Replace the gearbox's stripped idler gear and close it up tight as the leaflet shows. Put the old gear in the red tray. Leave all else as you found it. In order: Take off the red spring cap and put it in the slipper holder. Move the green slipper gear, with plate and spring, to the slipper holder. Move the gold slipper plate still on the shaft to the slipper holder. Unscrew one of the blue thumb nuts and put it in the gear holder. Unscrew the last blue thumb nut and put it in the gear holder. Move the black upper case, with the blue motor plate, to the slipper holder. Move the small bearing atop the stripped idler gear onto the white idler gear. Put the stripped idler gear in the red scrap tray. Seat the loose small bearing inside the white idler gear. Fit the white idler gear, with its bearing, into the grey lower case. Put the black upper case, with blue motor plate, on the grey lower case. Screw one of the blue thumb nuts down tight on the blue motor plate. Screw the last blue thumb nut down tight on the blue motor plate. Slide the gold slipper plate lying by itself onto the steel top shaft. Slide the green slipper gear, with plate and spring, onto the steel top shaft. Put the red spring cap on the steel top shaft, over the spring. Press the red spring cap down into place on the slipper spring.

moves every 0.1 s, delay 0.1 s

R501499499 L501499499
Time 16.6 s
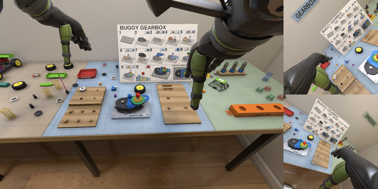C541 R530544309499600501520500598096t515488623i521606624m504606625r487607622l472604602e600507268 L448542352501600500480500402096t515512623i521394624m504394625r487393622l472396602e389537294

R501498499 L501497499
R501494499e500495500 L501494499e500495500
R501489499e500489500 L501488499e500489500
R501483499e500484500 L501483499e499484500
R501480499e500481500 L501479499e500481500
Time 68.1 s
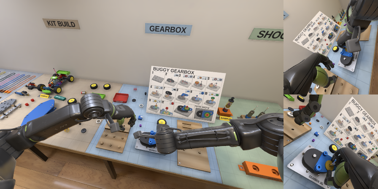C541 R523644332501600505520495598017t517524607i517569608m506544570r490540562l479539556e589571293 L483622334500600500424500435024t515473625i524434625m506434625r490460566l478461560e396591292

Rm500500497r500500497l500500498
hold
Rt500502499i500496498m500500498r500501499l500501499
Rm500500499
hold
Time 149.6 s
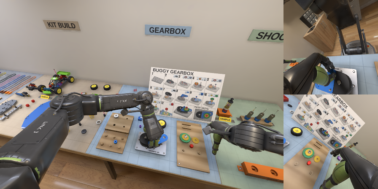C541 R580630325501600500521500598096t515487623i524605624m506606625r490540566l479539559e629555253 L510643327499600500450500587008t517464623i524440625m505441624r490457556l478459551e438578320

L499499498500454499500t499490497m500504499
L499499498499466499500t499491497i498506498
L500498499499482499500
L500499499500494499500t501490497
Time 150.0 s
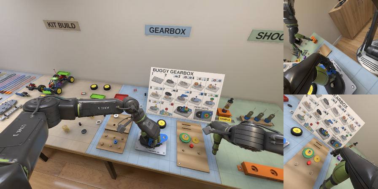C541 R580630325501600500521500598096t515487623i524605624m506606625r490540566l479539559e629555253 L510643326500600500409500542009t515465624i524441625m505441625r490457556l478459551e421577316

L500499500t501489496
Lt501487496i499506498m500505498
Lt501490497i499505498m500504498
Lt500497499i500502499m500501499
L500499500500503500500t500501500i500499500m500499500
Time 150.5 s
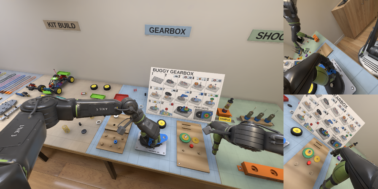C541 R580630325501600500521500598096t515487623i524605624m506606625r490540566l479539559e629555253 L510643326500600500408500540009t515465624i524441625m505441625r490457556l478459551e419577315

L500499500501513500500t500503500i500497500m500497500
L500500500501525501500t500505500i499495500m500495500
L500500500501540501500
L501500500501552501500m500497500
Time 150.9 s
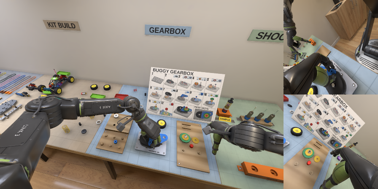C541 R580630325501600500521500598096t515487623i524605624m506606625r490540566l479539559e629555253 L510643326500600500418500557015t515468624i524438625m505438625r490457556l478459551e424578317

L502499500500557500500t500502500i500498500m500498500r500501502l501502503
L501499500500559501500r500502506l500502505
L500499499501559501500r500501504l500501504
L499499499501559501500t500501501m501499501l500500502
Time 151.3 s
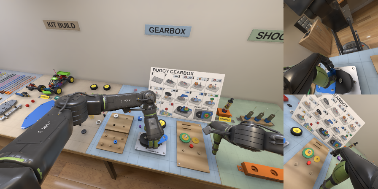C541 R580630325501600500521500598096t515487623i524605624m506606625r490540566l479539559e629555253 L510643327501600500484500599022t515471624i523434625m505434625r490458559l479460553e445577320

L499499499501559501500r500500502l500500502
L498499499501559500500
L498499499502559500500r500500502e526484499
L498499499502558501500r500500502l501500502e521478500
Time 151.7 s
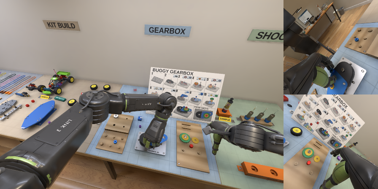C541 R580630325501600500521500598096t515487623i524605624m506606625r490540566l479539559e628555253 L510643327501600499573500568024t515472625i523434625m506433626r490459562l478461557e464572320

L498499498501558501500
L499499498500558500500r500500502
L499500498500558500500l500500501
L498499498501558500500r500501501l500500501
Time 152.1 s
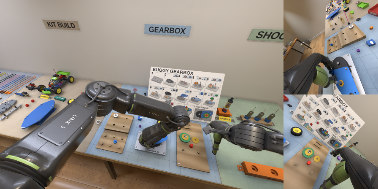C541 R580629325501600500521500598096t515487623i524605624m506606625r490540566l479539559e628554253 L510642327500600500600500499024t515472625i523434625m506433626r490459564l479461558e467565321

L498498498501558500500r500501501e487484504
L499498498500558500500
L499499498500558500500e467496505
L499499499501558499500e453506505
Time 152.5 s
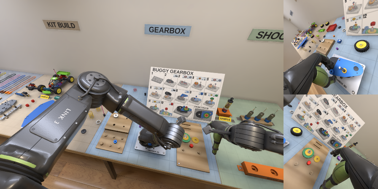C541 R580629325501600500521500598096t515487623i524605624m506606625r490540566l479539559e628555253 L510642327500600500555500417024t515472625i523434625m506433626r490459566l479461559e458557323

L498498499501557499500
L498497499501555499500
L499498498501546499500
L499499499501533499500
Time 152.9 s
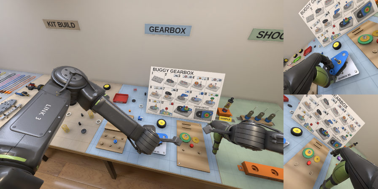C541 R580629325501600500521500598096t515487623i524605624m506606625r490540566l479539559e629554253 L510642327499600500476500403024t515472625i523434625m506433626r490459566l479461559e441552323

L499499500500518499500
hold
L499499500500500500500
hold
